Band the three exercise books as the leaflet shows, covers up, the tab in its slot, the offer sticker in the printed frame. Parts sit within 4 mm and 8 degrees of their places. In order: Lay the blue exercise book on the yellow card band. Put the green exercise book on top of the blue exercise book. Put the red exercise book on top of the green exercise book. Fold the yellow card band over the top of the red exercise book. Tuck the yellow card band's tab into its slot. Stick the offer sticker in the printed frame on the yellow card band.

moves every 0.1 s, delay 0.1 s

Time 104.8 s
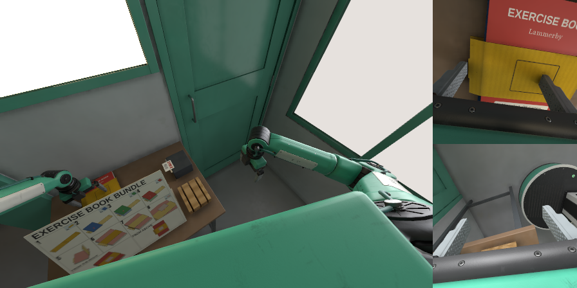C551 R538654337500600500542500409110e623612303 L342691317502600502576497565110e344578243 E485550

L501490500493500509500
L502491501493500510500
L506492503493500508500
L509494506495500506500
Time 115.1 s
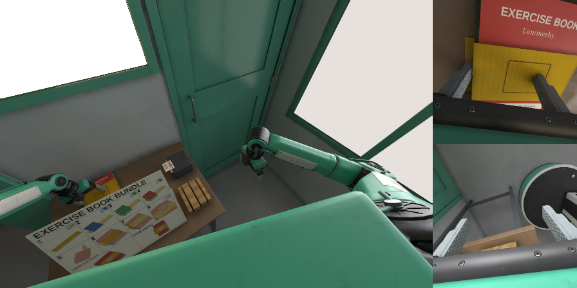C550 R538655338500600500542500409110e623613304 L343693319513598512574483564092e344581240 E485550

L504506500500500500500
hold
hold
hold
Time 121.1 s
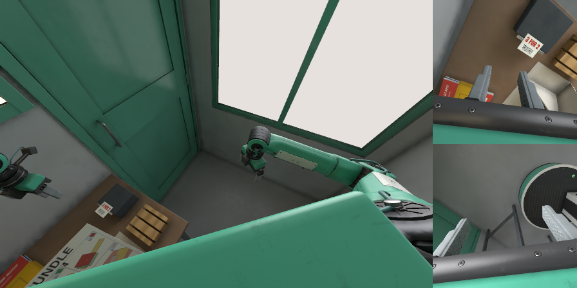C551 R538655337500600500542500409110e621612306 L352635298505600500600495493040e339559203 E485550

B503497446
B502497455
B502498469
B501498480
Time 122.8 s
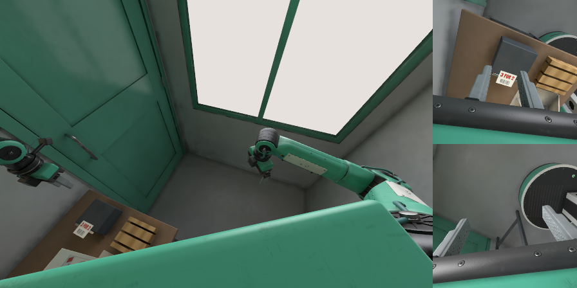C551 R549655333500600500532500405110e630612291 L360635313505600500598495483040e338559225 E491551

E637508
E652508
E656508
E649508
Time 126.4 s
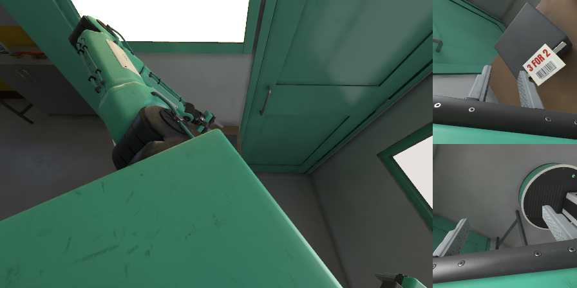C554 R614653223500600500424500436110e604611132 L502659387573567510441569458040e415544367 E560554

L475482481513516492500e500480496
L478482482511514492500e500483496
L482484483509512493500e502486498
L485486486507509495500e503488499
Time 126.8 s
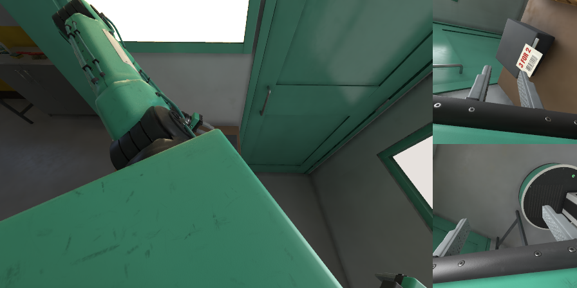C555 R614654223500600500424500436110e604611132 L491653379582557503444582488040e414535366 E560554

L489489489505507496500e502492499
L493493493503504497500e502496500
hold
L499498498500501499500
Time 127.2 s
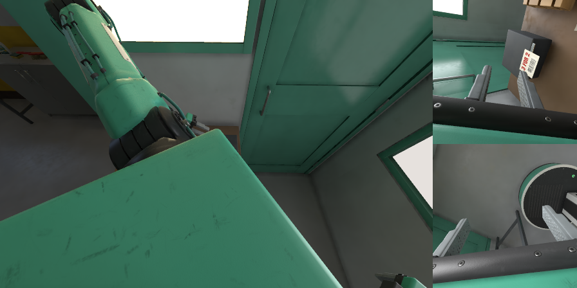C554 R614654223500600500424500436110e604611132 L486648375585552499448585500040e415531365 E560554

hold
hold
hold
L502506500
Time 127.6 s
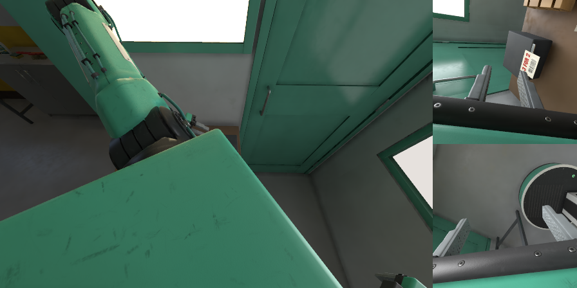C555 R614654223500600500424500436110e604611132 L486648375586551498449586501040e415531365 E560554

L504515502
L507526504501499500500
L509533505
L510537505
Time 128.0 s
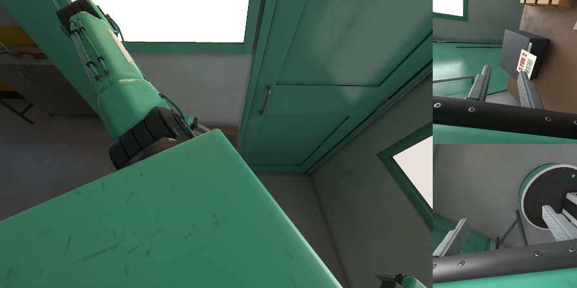C554 R614654223500600500424500436110e604611132 L488654376586551499449586501040e416537368 E560554

L509536505
L507528504501499500500
L505519502
L503509500
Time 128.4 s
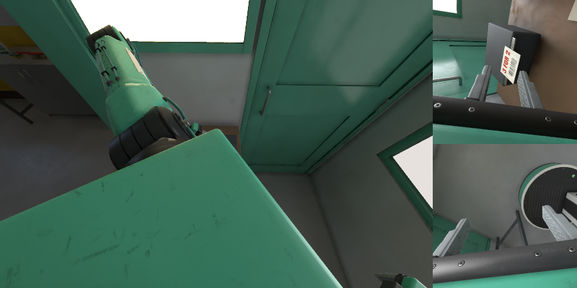C555 R614654223500600500424500436110e604611132 L492669379586551500449586501040e420552372 E560554

hold
L499499499
L499499499
hold
L501500499500500496500
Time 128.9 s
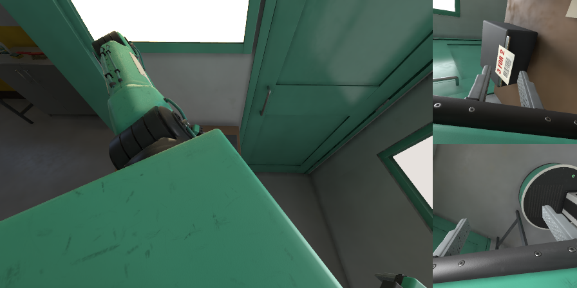C555 R614654223500600500424500436110e604611132 L492672380586551500449586501040e421555373 E560554

L501502499500500492490
L502505500499500488500
L503506500499500484492
L504505500499500484500
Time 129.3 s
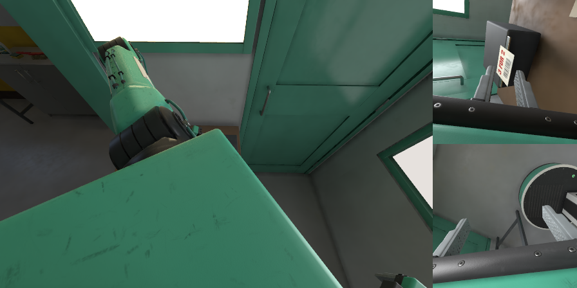C554 R614654223500600500424500436110e604611132 L493673380591542500458591501030e423560374 E560554

L506504500500500488497
L510504499500500493500
L513503499500500497500
L511502499
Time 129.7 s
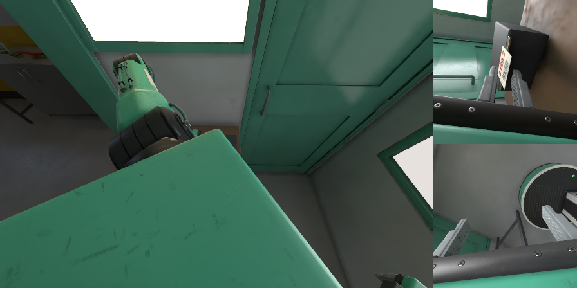C555 R614654223500600500424500436110e604611132 L496676380597525499475597500021e427571374 E560554

L508501498
hold
hold
hold
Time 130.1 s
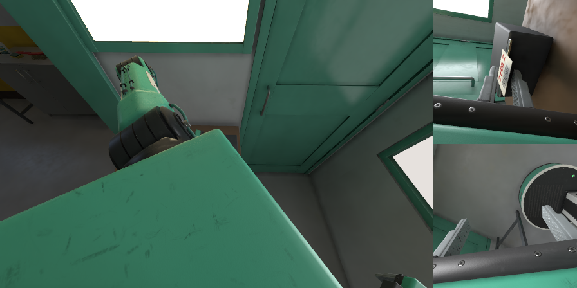C555 R614654223500600500424500436110e604611132 L499676380597525499475597500021e428572375 E560554

L500499499500500500478
L500499499
hold
hold
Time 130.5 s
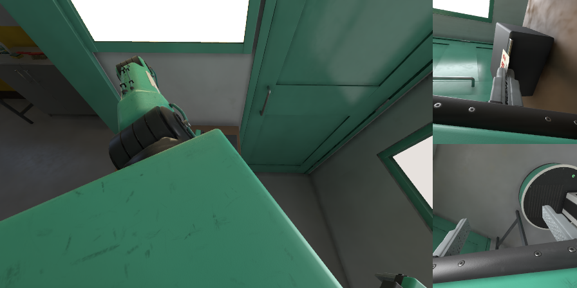C555 R614654223500600500424500436110e604611132 L500676380597525499475597500001e428572375 E560554

L499499499
L499498499
L498496499
L498495499
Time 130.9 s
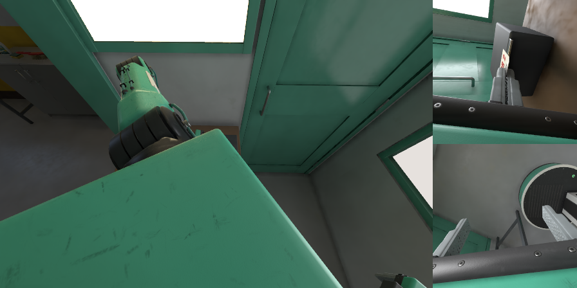C555 R614654223500600500424500436110e604611132 L500676380597525499475597500001e428572374 E560554

hold
hold
L498495499501500498500
L498495499501500496500
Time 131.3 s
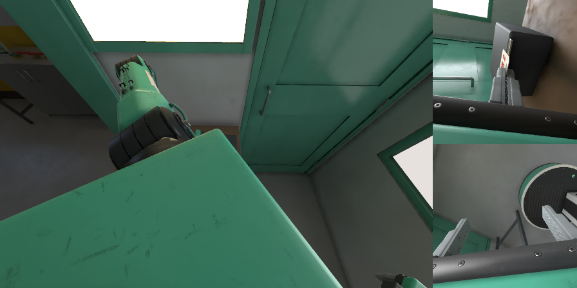C555 R614654223500600500424500436110e604611131 L499676380597525499475597500001e427572374 E560554

L498496499500500494500
L499497499500500492500
L499497499500500491500
L499497499500500491500
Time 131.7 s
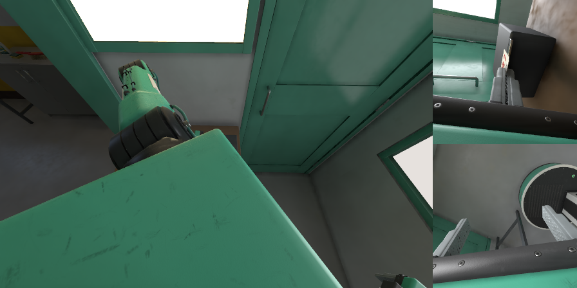C555 R614654223500600500424500436110e604611131 L499676380599517499483599500001e428575374 E560554

L499497499500500494500
L499496499500500497500
L498495499
L498494499501500499500
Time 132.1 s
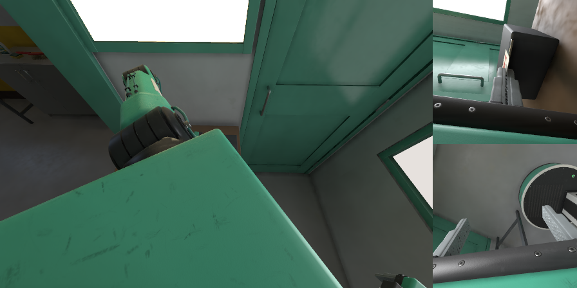C555 R614654223500600500424500436110e604611131 L499676380599510499490599500001e430579374 E560554

hold
hold
hold
L497496499500500498500
L497496499500500497500
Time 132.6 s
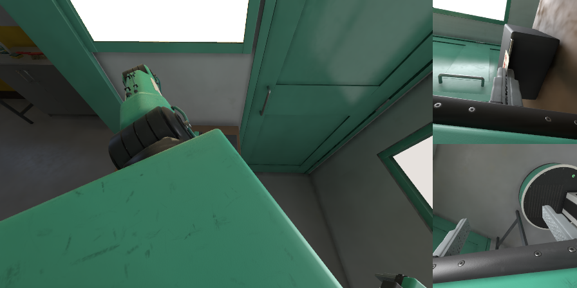C555 R614654223500600500424500436110e604611131 L499676380599510499490599500001e429579374 E560554

L497495499500500496500
L498495499500500496500
L498495499500500495500
L498495499500500495500
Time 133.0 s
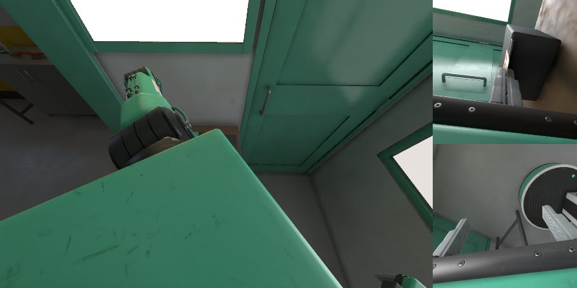C555 R614654223500600500424500436110e604611131 L499676380600506499494600500000e430581373 E560554

L498495499500500496500
L498495499500500497500
L498494499
L498493499
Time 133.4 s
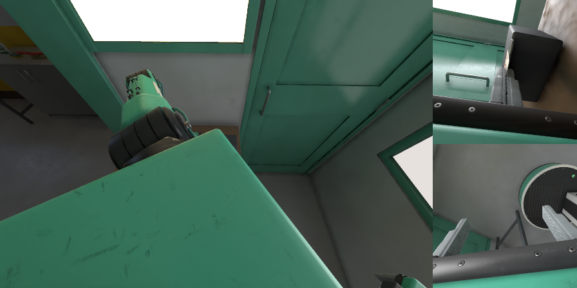C555 R614654223500600499424500436110e604611131 L499675380600502499498600500000e430583373 E560554

L498493499
L498493499
hold
hold
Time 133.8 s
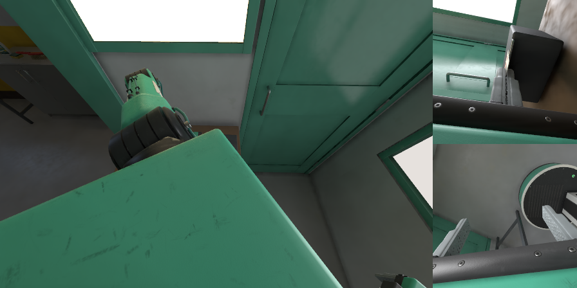C555 R614654223500600499424500436110e603611131 L499675380600502499498600500000e430582373 E560554

hold
L497496499501499500500
L498497499501499502500
L498498499501500505500
L499498499501500507500
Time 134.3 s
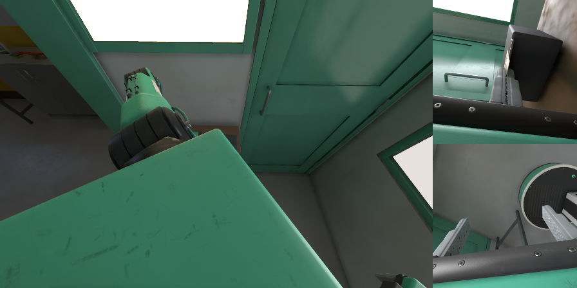C555 R614654223500600500424500436110e604611131 L499675380600506499494600500000e430581373 E560554

L500499499501500508500
L500499499501500508500
L501499499503501506500
L501498499506501503500
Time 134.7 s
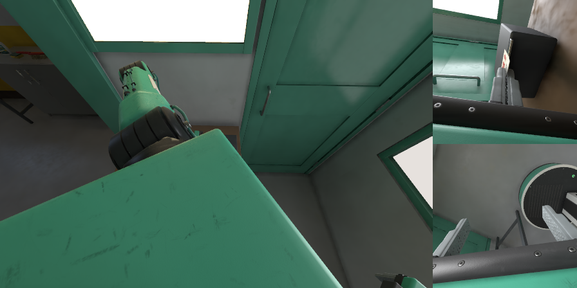C555 R614654223500600500424500436110e604611132 L499676380598518499482598500001e429576374 E560554

L501497499508501501500
L501497498509501499500
L501497498508501499500
L501497498507501499500
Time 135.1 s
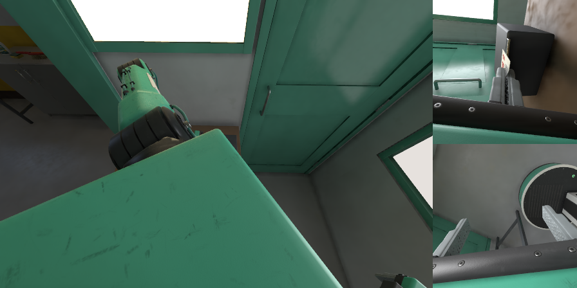C555 R614654223500600500424500436110e604611131 L499676380598520499480598509002e428574374 E560554

hold
hold
L501498498501501499500
L500498498499500499500
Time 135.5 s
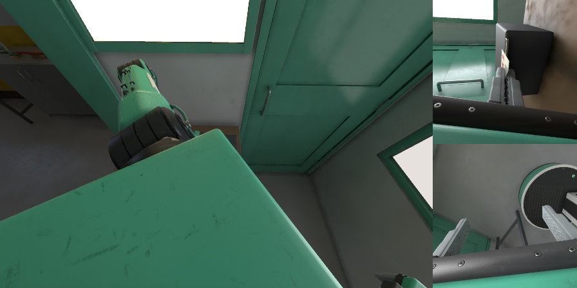C555 R614654223500600500424500436110e604611131 L499676380598520500480597512003e428574374 E560554

L499498498496499498500
L498497498494499498500
L496499498494499499500
L494500499495499499500
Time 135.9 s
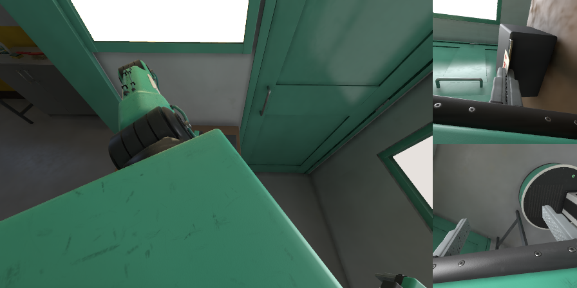C555 R614654223500600500424500436110e604611132 L498676380599517499483598505000e428575374 E560554

L492500499496499499500
L490499500
L489499499
L490499499
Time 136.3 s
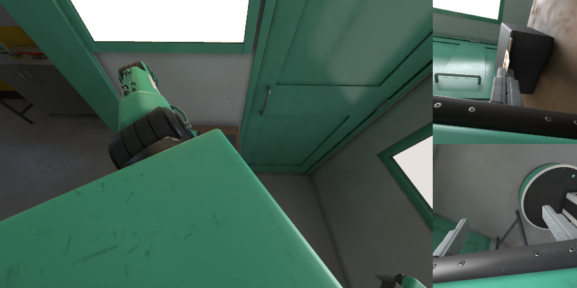C555 R614654223500600500424500436110e604611132 L495676380599516499484599500000e428576374 E560554

L492498499
L495498499
L497499499
hold
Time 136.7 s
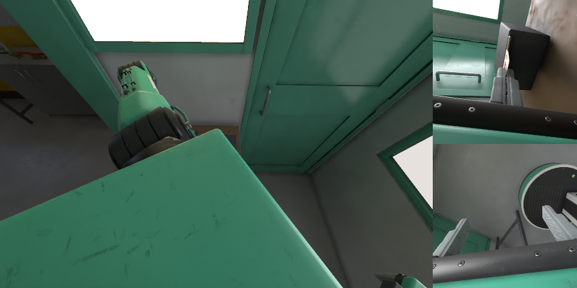C555 R614654223500600500424500436110e604611132 L492676380599516499484599500000e427575374 E560554

hold
hold
L495491504500496502500
L490486510500492504500
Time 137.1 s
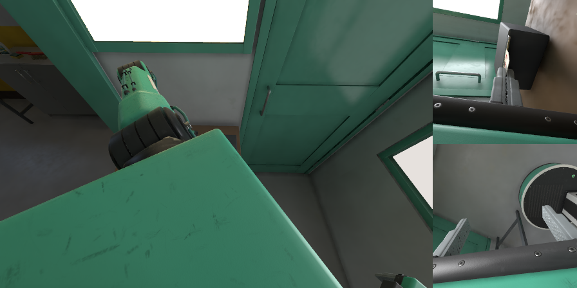C555 R614654223500600500424500436110e604611132 L492676380599516500484599500000e427575374 E560554

L484489516499488506500
L480498520499485507500
L476502523499483508500
L475503522498482508500
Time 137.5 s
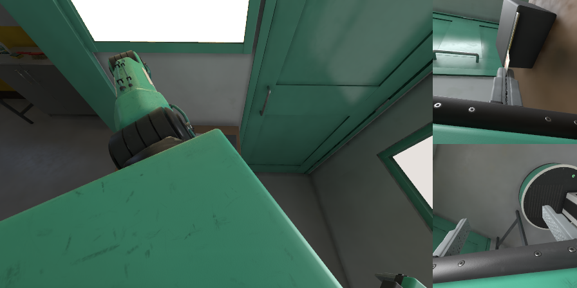C554 R614654223500600500424500436110e604611132 L485673388595525518475597495000e425568374 E560554

L475502520498482508500
L475502519497482508500
L474501517497482507500
L474502515496482507500
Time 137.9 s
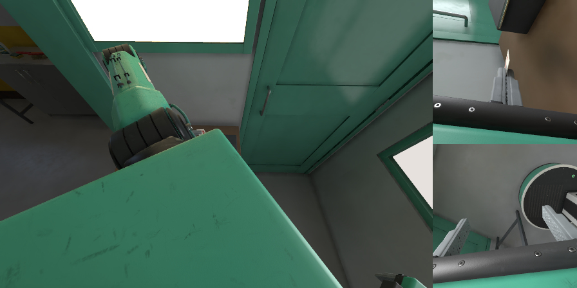C555 R614654223500600500424500436110e604611132 L474674397584537540467593483000e423562373 E560554

L473502514496482507500
L473502513496483507500
L472502511495483507500
L471502509494482506500
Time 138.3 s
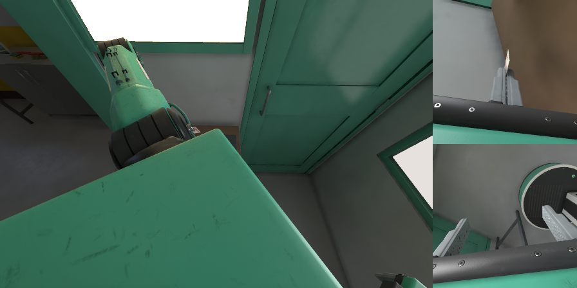C555 R614654223500600500424500436110e604611132 L463675403568547557465588469000e422558373 E560554

L471502507494482506500
L471502506494482506500
L470502504494482505500
L470502502493482504500
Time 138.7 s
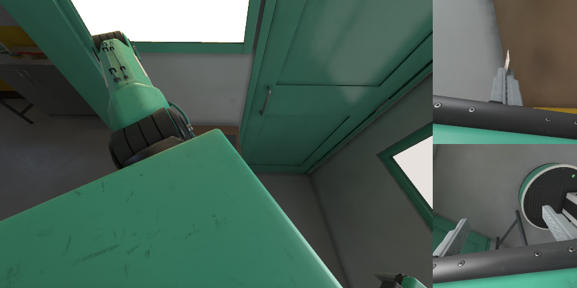C555 R614654223500600500424500436110e604611132 L451677406547558567468582452000e421553373 E560554

L469501501493483504500e494490496
L469501499492483504500e495491496
L469502497492482503500
L468502496492482503500
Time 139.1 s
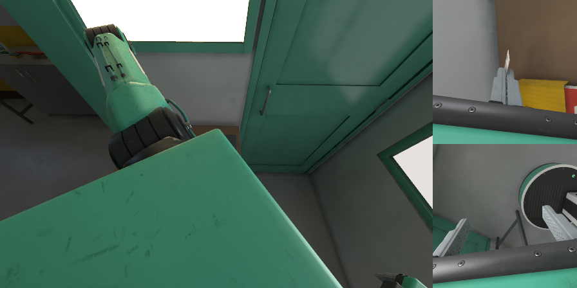C555 R614653223500600500424500436110e604611132 L438677407526567569479574436000e420549372 E560554

L469501495492483503500
L468501492492483502500
L468501491492482501500
L468501490492483501500
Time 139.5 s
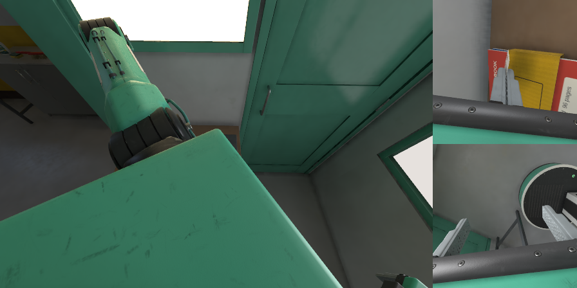C555 R614653223500600500424500436110e604611132 L424679404507576565495565425000e419545371 E560554

L474501492494486501500
L482500493495490501500
L491499496497494501500
L496499498
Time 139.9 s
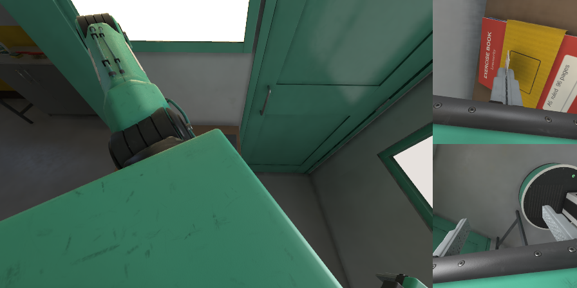C555 R614653223500600500424500436110e604611132 L415679401495581558509559419000e419543371 E560554

hold
hold
L499501499
L498504498501500500500
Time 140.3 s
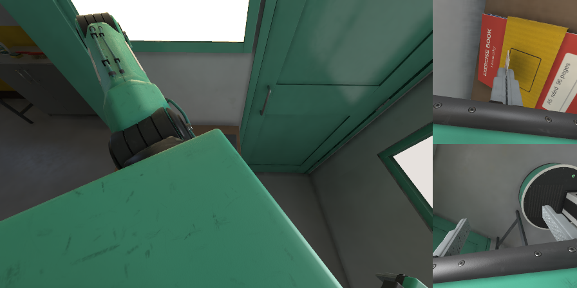C555 R614653223500600500424500436110e604611132 L415679401494581558509558419000e419542371 E560554

L498507497
L498508497502500500500
L498508496
L499506495
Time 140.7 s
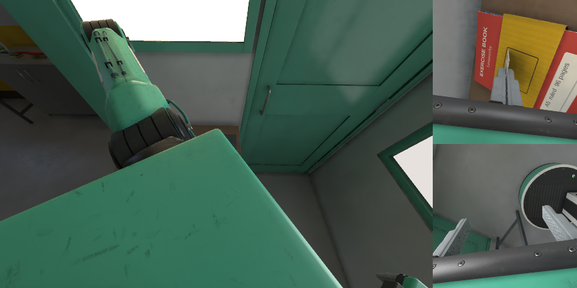C555 R614653223500600500424500436110e604611132 L414683401494580559509560420000e420546371 E560554

L499504496
L500503496
L500502497
L500502497
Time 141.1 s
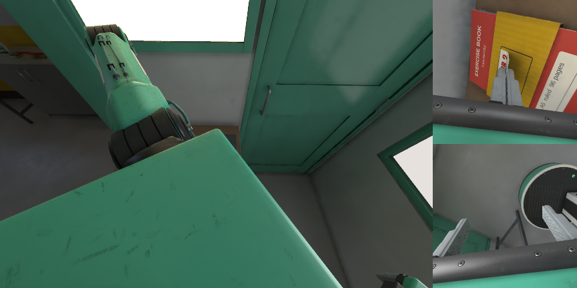C555 R614653223500600500424500436110e604611132 L414685400494580560509560421000e420549372 E560554

hold
L499499499
hold
hold
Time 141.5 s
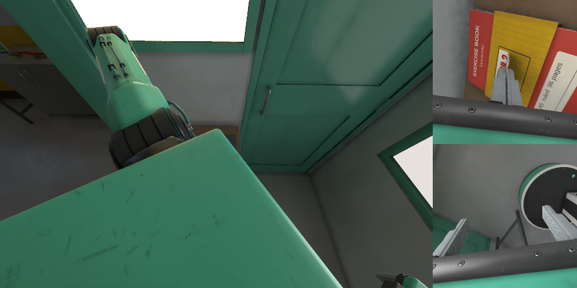C555 R614653223500600500424500436110e604611132 L414686399494580560509560421000e420549372 E560554

hold
L500499498499500500500
L501500498498500500500
L501500498497501500500
